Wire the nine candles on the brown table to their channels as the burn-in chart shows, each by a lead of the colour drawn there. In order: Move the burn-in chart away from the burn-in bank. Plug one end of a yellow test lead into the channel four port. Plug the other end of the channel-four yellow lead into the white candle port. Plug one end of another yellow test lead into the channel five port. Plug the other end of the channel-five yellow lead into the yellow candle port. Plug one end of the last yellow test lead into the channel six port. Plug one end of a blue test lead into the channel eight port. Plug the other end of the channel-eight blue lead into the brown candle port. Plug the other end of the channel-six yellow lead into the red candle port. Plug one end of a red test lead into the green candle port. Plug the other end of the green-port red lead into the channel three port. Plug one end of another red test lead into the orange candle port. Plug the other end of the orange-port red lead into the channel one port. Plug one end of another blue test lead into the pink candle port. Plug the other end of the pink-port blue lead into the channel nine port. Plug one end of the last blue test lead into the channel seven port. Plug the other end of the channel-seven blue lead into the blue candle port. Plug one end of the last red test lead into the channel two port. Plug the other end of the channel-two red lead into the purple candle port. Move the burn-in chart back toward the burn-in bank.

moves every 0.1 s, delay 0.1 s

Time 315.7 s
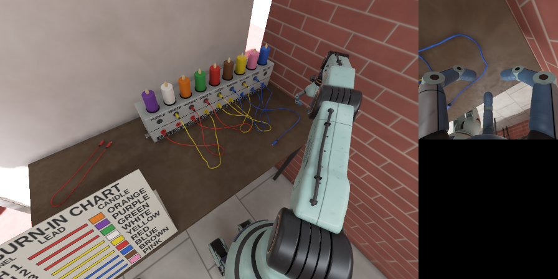C554 R632656412500600500581500442048t500469634i528516634m472516634e591582336 E472554

R499491488498484503500t500507499i494497499m505497499
R498493486497479504500t500502499i497499498m502499498
R497495485497475504500t500505498i493496496m506496496
R496496485498473505500t500499500i497498499m503498499
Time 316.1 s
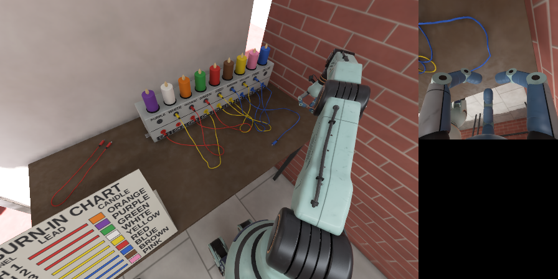C554 R631652407496600496594503466026t500480632i518511632m481511632e592577335 E472554

R496497485498473506500t500503498i493496496m507496497
R496498485498473506500t500501500i499500500m500500501
R495499486499473507500t500499501i503502502m497502502
R494499487499473507500t500498502
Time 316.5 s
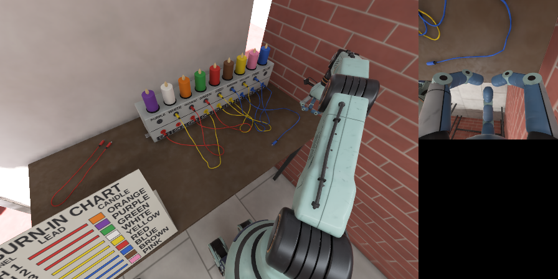C554 R629651400490599491599511506017t500482631i513508630m486508630e592571333 E472554

R494499488500472507500
R494500488500472508500
R493500488501473508500
R493501489502473508500
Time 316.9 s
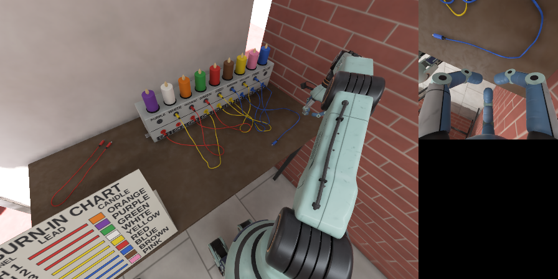C554 R626651394483598486586521546023t500480633i517510632m483510632e592569332 E472554

R493501490502474509500
R493502490502474509500
R492502490503474509500
R492501490503473509500
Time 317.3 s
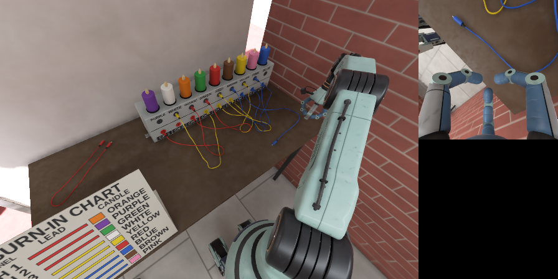C554 R623651390478596482563528573024t500480633i517510632m483510632e592567331 E472554

R492501491504473510500
R491502492504474510500
R491503492504475510500
R490503493505474510500
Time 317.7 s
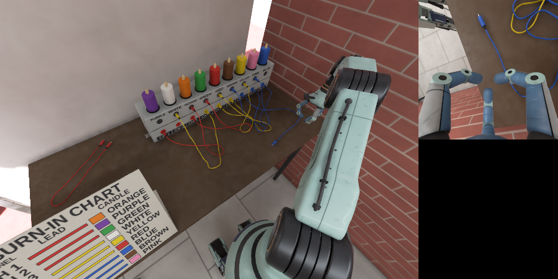C554 R619652386472593477520529594024t500480633i517510632m483510632e592566331 E472554

R490503493506474511500
R490503493506475511500
R490504494506475511500
R489504495506475511500
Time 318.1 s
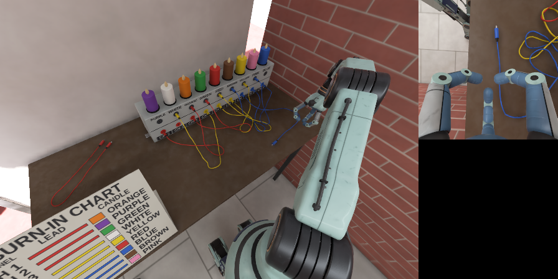C554 R614653383466590474479520596024t500480633i517510632m483510632e592566331 E472554

R489504495507475512500
R488504495507476512500
R488505495507476512500
R488506496508476512500
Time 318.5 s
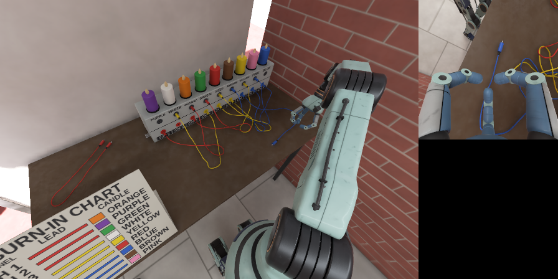C554 R609655381461587469443503582024t500480633i517510632m483510632e591567332 E472554

R487506497508476513500
R486507497508477513500
R487508498507479511500
R487508498506482510500
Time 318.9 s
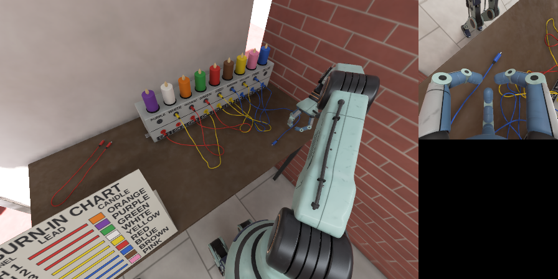C554 R603657379456583465420481556024t500480633i517510632m483510632e590569333 E472554

R488509498504487508500
R490509498502492505500
R494505498
R498502499500499501500
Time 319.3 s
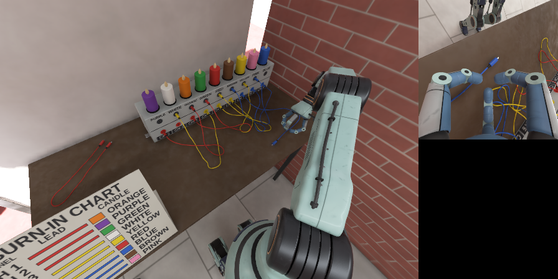C554 R598661378454580461414470541024t500480633i517510632m483510632e588572335 E472554

hold
hold
R496505498
R491511495500499500500
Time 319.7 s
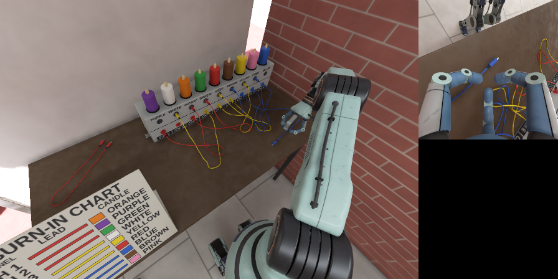C554 R598661378454580461414470540024t500480633i517510632m483510632e588572335 E472554

R487515493500498500500
R486517492500498500500
R486518491500498500500
R487518491500498500500
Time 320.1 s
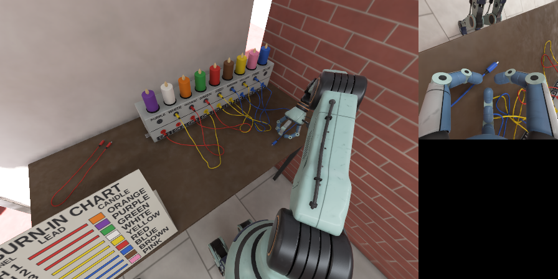C554 R593668374455580460413470538024t500480633i517510632m483510632e586571336 E472554

R489516492
R492513494500499499500
R494510495
R496506497
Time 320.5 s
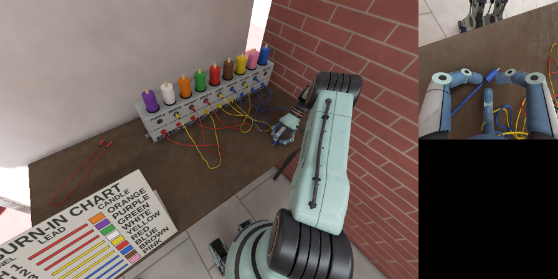C554 R588675371456580459412470536024t500480633i517510632m483510632e584571337 E472554

R497505498
Rm500500501
Rt500499501
Rm500499501
Rt500504501i496498500m504497500
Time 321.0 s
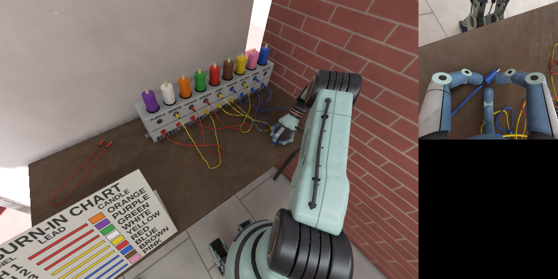C554 R588675371457581459411471536023t500481632i517510632m483510632e583570337 E472554

hold
Rt500504500i496497500m504497500
Rt500504500i496497500m504497500
Ri496497500m504497500
